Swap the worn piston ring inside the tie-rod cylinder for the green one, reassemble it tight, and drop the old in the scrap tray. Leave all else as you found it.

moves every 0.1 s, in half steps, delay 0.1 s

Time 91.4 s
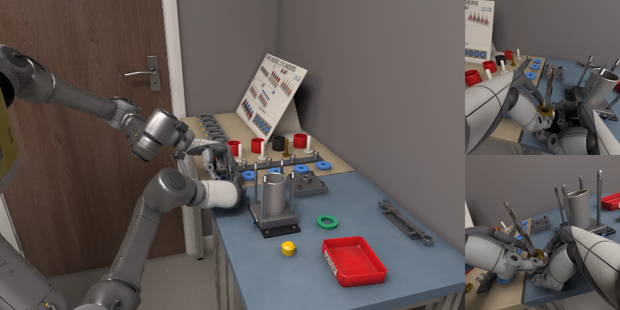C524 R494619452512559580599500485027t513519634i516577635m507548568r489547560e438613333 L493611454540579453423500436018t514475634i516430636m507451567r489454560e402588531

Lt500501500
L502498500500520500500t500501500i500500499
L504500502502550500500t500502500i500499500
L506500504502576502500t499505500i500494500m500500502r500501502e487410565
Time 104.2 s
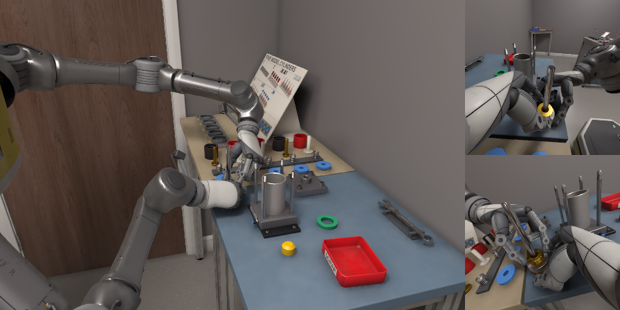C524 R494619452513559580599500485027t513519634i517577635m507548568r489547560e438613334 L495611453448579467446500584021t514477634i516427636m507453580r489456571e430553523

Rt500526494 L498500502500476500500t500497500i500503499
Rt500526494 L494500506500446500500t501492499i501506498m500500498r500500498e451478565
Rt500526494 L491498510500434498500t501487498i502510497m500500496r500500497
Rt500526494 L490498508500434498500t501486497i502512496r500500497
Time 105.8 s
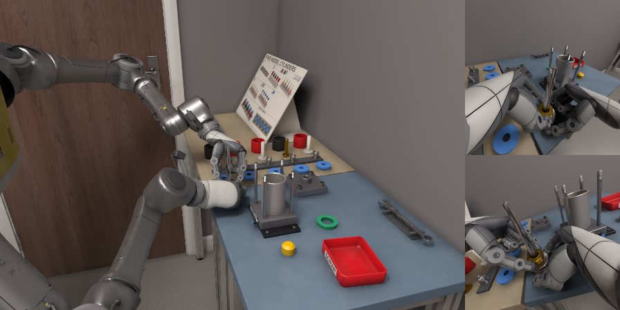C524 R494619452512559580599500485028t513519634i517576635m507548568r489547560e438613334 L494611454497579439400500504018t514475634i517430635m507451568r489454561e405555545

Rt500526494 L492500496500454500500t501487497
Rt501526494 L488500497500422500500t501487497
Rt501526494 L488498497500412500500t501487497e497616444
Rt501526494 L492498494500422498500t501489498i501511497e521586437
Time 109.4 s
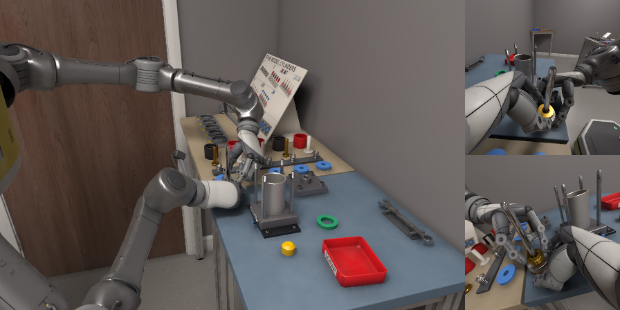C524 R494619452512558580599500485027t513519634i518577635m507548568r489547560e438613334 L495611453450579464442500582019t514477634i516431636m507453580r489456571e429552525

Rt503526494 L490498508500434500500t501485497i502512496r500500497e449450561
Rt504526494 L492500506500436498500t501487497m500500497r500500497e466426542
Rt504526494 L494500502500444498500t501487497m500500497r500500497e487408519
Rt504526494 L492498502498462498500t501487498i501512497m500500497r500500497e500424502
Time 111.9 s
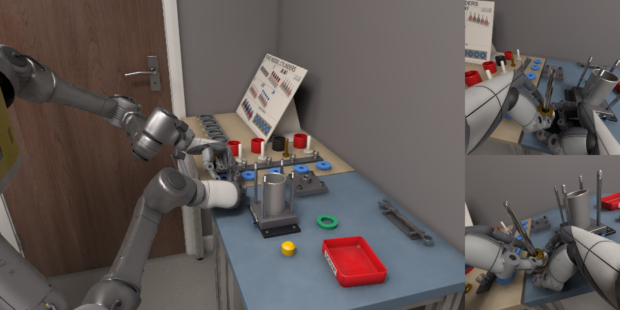C524 R494619452512559580599500485027t513519634i518577635m507548568r489547560e438613333 L494611454540578452423500436018t514475634i516430636m507452568r489454560e403586532

L498498498500498500500
L498498498500506500500t500501500i500499500
L502500500500534500500i500499500
L506500502502564502500t499503500i500497500e483428557
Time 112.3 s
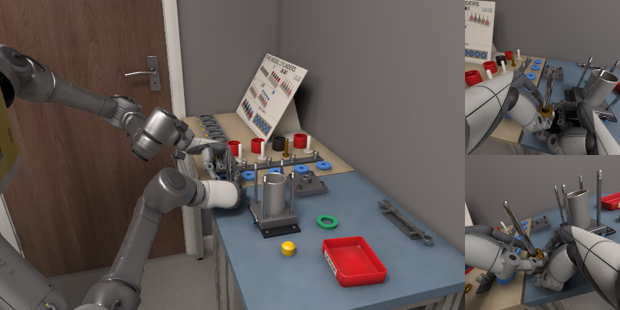C524 R494619452512559580599500485027t513519634i518577635m507548568r489547560e438613334 L493611454539578452423500437020t514476634i516428636m507452568r489454560e402586533

L508500504502586502500t499504500i500492500m500501505r500502504
Rt506526495 L508496504498588500500t499503500i500492499m500501506r500501506
L506492506496562498500t500501500i500495499m500500506r500501507e523394527
L504492506498536498500t500499500i500499500m500500507r500501506
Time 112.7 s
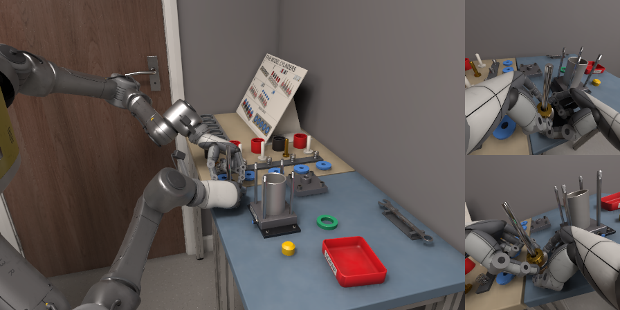C524 R494619452513559580599500485027t513519634i518577635m507548568r489547560e438613333 L494612453507579440401500488027t514480634i516421636m507453572r489455563e402567543

Rt506526494 L502496502500526500500t500498500m500500506r500501505
Rt506526494 L502496500500524500500m500501505
Rt506526494 L502496498500524500500r500501502
Rt506526494 L500498498500522502500
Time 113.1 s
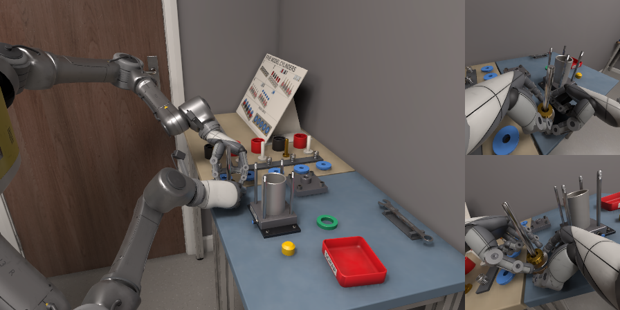C524 R494619452512559580599500485027t513519634i518577635m507548568r489547560e438613333 L494611454494579439401501511026t514478634i516420636m507453579r489456570e407552545

Rt506526494 L502498500500522502500e545410476
Rt506526494 L504498502502522500500
Rt506526494 L504496502504522498500
Rt506526494 L502498496504532500500
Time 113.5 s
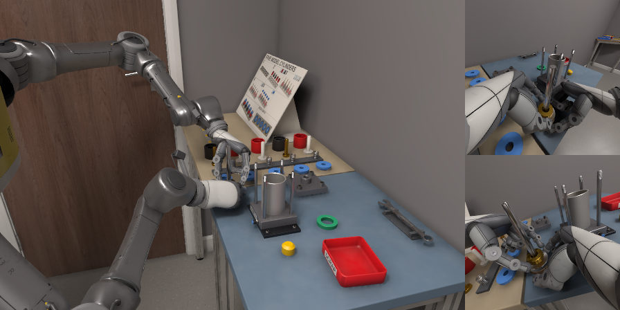C524 R494619452512559580599500485027t513519634i518577635m507548568r489547560e437612333 L495611454483578440404501528025t514478634i516420636m507453580r489457571e415534540

Rt507526494 L500498492502546502500
Rt507526494 L500498494500556502500
Rt507526494 L502496494500560502500e545564448
Rt507526494 L501498490500566502500
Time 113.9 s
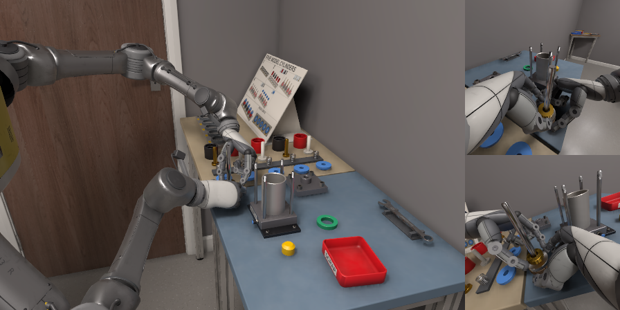C524 R494619452512559580599500485027t513519634i518577635m507548568r489547560e437612333 L495611454467579449417501555025t514478634i516420636m507454580r489457571e419546536

Rt507526494 L501498490500562502500t500498500i500503500
Rt507526494i501475492 L500498494500540502500t501495500i500506500
Rt507526494 Li500506500
Rt507526495i502476493 L496498502500504500500t501495500i500507500
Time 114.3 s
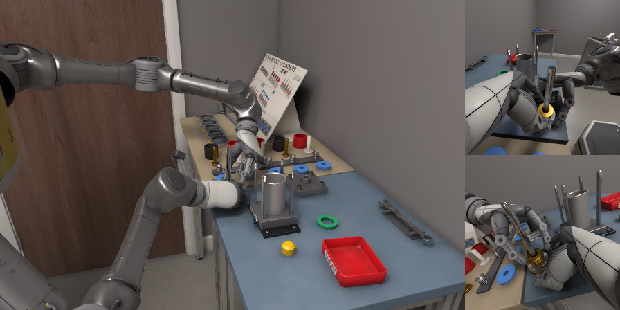C524 R494619452512558580599500485027t513519634i517577635m507548568r489547560e438612334 L495611453449579466445501583023t514477634i516422636m507454580r489457571e429553523

Rt507526494 Lt500501500i500507500
Rt507526494 Li500507500
Rt507526494 L498500498502494500500t500496499i500505498
Rt507526494 L496500502502468500500t501490498i501509497m500499498r500499498e474488537
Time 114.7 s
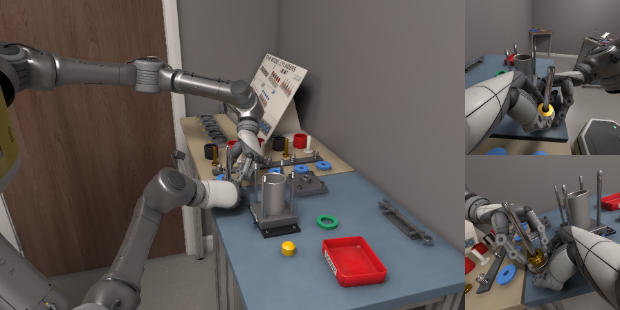C524 R494619452513559580599499485027t513519634i516577635m507548568r489547560e438612334 L495611453449579466446501584019t514476634i516428636m507454580r489457571e430553523

Rt507526494 L492500508500442500500t501484497i502512496m500500496r500500497
Rt506526494 L490498508500434500500t501485497r500500497
Rt506526494 L492500506500436500500t501486497m500500497r500500497e453442554
Rt506526494 L494500504500438498500t501487497m500500497r500500497e474414533
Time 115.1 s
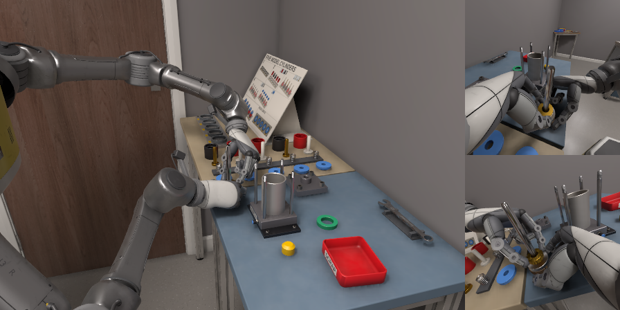C524 R494619452513559580599499485027t513520634i516577635m507548568r489547560e438613333 L495611454462579452421500561016t515474634i517429635m507453576r489457569e421548534

Rt506525494 L494500502498450498500t501487497m500500497r500500497
Rt506525495 L492498498496468500500t501487497m500500497r500500497e496448504
Rt506525495e502502504 L492498496498478500500t501487497m500500497r500499497e477524519
Rt506525495 L492498496500480500500t501487497m500500497r500499497e459576530
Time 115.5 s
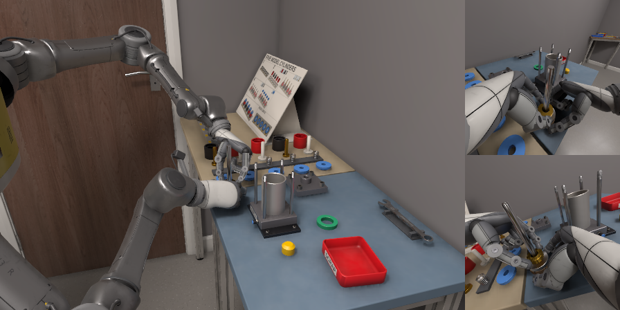C524 R494619452512558580599499485027t514520634i516577635m507548568r489547560e438613334 L495611454481579441405500530016t515474634i517430635m507453573r489457565e417531539

Rt506526494 L494498500500478498500t501487497m500500497r500499497
Rt506526494 L496498500498478498500t501488497m500499497r500499498
L496498498498478498500t501488498
L496500498498478500500t501488497r500498499
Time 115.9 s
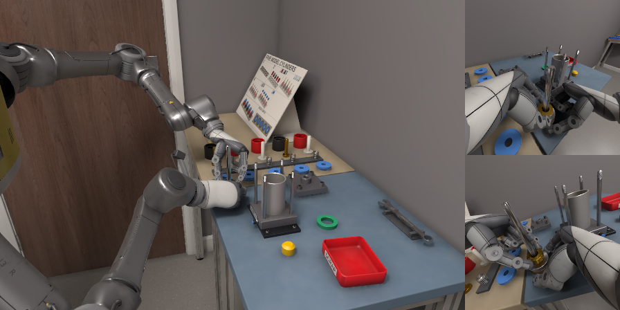C524 R494619452512559580599500485027t513519634i516577635m507548568r489547560e438613333 L494611454491579440401500515016t515473634i517429635m507453569r489455561e409547544

L496498500498478500500t501488497m500499499
L496498498500478500500t501487497
L494500496500472500500t501488497
L492502496500444500500t501488497
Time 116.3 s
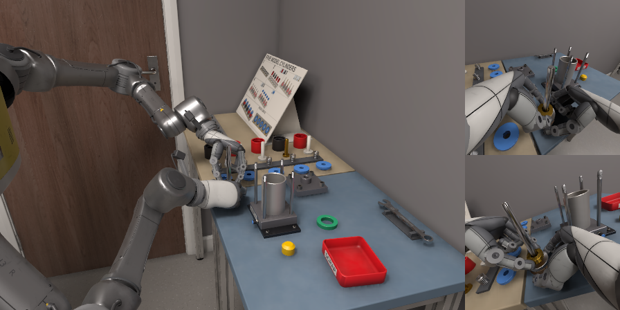C524 R494619452512559580599499485027t513519634i516577635m507548568r489547560e438613333 L494611454501579439400500499017t515473634i517429635m507451568r489453560e403559545

L490500497500418500500t501488498e484620457
L490498497500414498500t501487498e505606440
L492498494500430498500t501491499i501509498e521578439
L496498494500460500500t500497499i500502499e520542459
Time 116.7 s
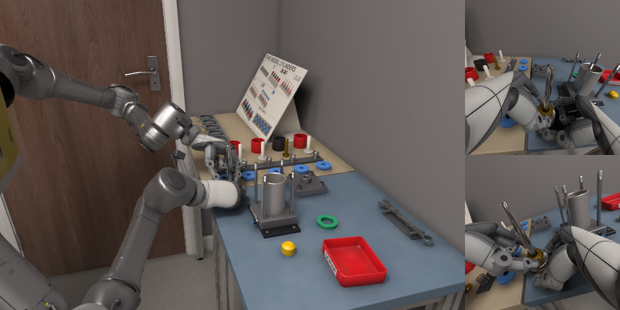C524 R494619452512559580599499485027t513519634i516577635m507548568r489547560e438613334 L494611454531579446413500450017t515474634i517429635m507451567r489453560e400580537

L498500496502486500500t500500499i500499500
L498498498502496500500i500499500
L498498498502504500500t500500499i500499500
L504500500502532500500i500499500
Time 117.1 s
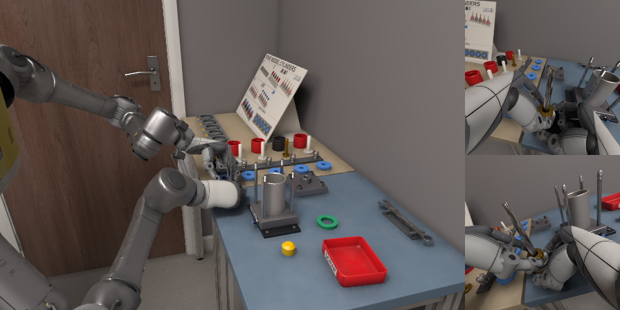C524 R494619452512559580599500485027t513520634i516577635m507548568r489547560e438613334 L493611454540578453424500435020t514476634i517428635m507451567r489453560e402586532

L506502502500562500500t499503500i500496500e481432555
L506500504500586502500t499505501i500493500m500501504r500502503
L508496504500590500500t499505501m500501506r500503507
L506492504498564498500t500502500m500501506r500503507
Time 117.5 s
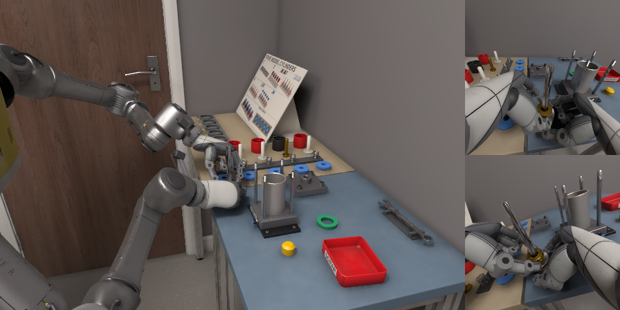C524 R494619452513559580599499485027t513520634i516577635m507548568r489547560e438613334 L494612453518580442404500470024t514478634i516424636m507451568r489454561e401573541

L504492504498538500500t500499500m500500507r500501506
L502494502498526500500m499500506r500500504
L502496500498524500500t500498500m499500505r500500503
L500498498500524500500r500500502
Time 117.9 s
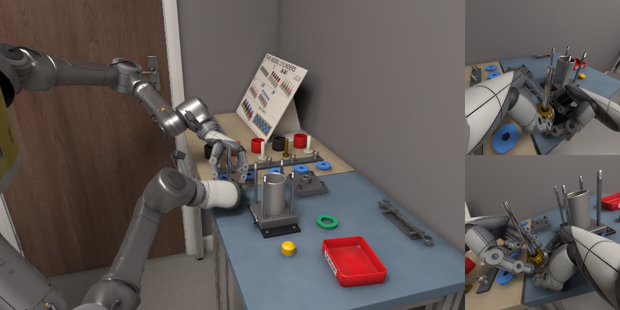C524 R494619452513559580599499485027t513519634i516577635m507548568r489547560e438613334 L494611454497579438400501506027t514479634i516420635m507452577r489456569e405556545

L502498498502524500500m500500502e543416484
L502498500502524502500r500500501
Re500500500 L504496502502522502500e548408468
L504496502502520500500
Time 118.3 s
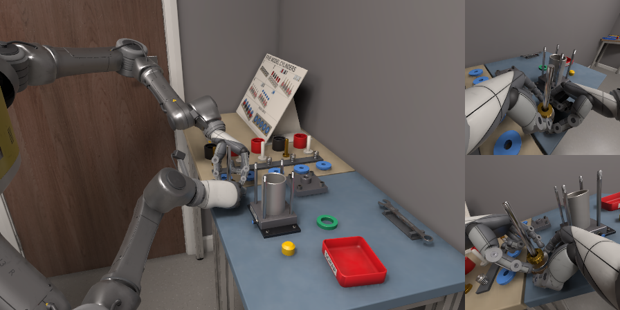C524 R494619452513559580599499485027t513519634i516577635m507548568r489547560e438613334 L494611454485579440403500524026t514478634i517420635m506453580r489456571e413539542

L502498496502530500500e517528485
L502498492502546500500
L500496490500558502500
Rt504525495i504475493 L502498494500562502500
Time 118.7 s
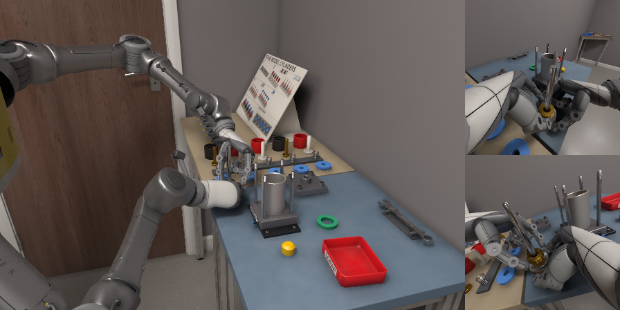C524 R494619452513559580599499485027t513520634i516577635m507548568r489547560e438613334 L495611454473579446411501546026t514478634i517420635m507453580r489456571e418541538

L502498492500566500500
L502498492500562500500t500498500i499502500e564528421
L500498494500538502500t501496500i500505500
L498498498502514502500
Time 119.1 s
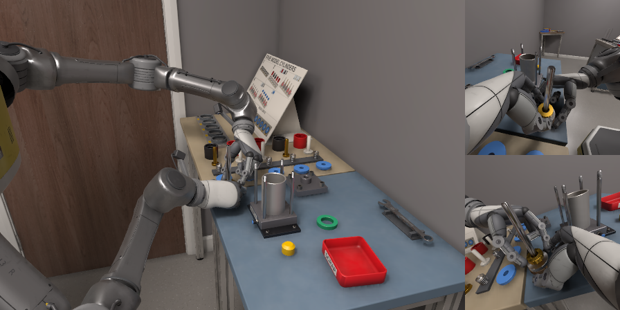C524 R494619452513559580599500485027t513519634i517577635m507548568r489547560e438613334 L495611453452579463441501580025t514478634i516420635m507453580r489456571e428552526

L496498500502504502500t501496500i500506500
Lt500501500i500505500
L498500498500502500500i500505500
L498500500500494500500i500506500
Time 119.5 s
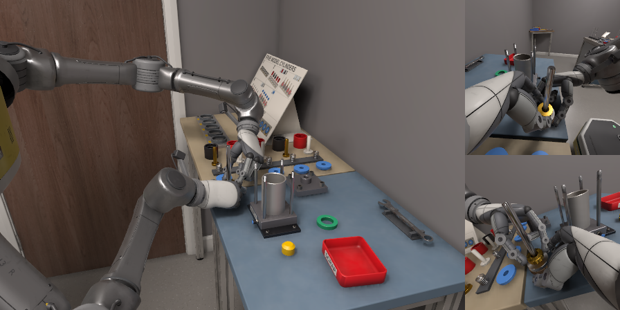C524 R494619452513559580599500485027t513519634i517577635m507548568r489547560e438613334 L495610453448579467446500584019t514475634i517426636m507453580r489456571e430552523

L496500504500468500500t500501500i500503500
L494500506500442500500t500495499i500505498m500500499r500500499
L490498508500432500500t501489498i501509497m500500497r500500497e441460571
L490498506500434498500t501486497i501512496e453436556
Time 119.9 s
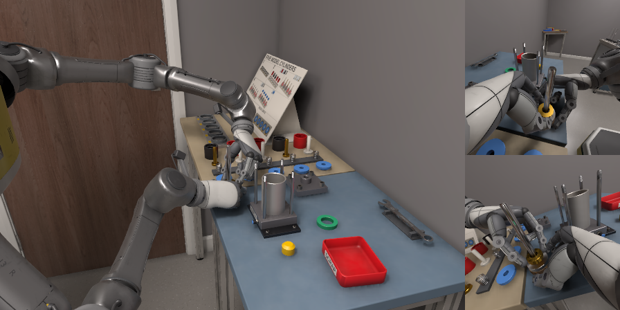C524 R494619452512558580599500485027t513519634i518577635m507548568r489547560e438613334 L495611453456579457429500571020t514477634i517429636m507453580r489456571e424551531

L494500504500436498500t501487498m500500497r500500497e472408535
L494498502500450498500t501487498i502512497m500500497r500500497e495412510
L492498500498470500500t501487498m500500497r500500497e494460506
Re498500500 L492498496498478500500t501487497m500500497r500500497e475532519
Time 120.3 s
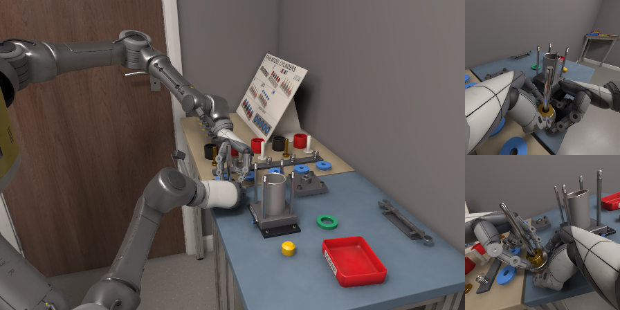C524 R494619452512559580599500485027t514520634i518577635m507548568r489547560e438612334 L495611454479579443406500534018t514475634i516431635m507452576r489456567e417533539

L492498498498478500500t500488497m500500497r500499497e461578528
L492498498498478498500t500488497m500500497r500499497
L496498500498478498500t500489498m500500497r500499497
L496498500498478498500t500489498m500500497r500499497
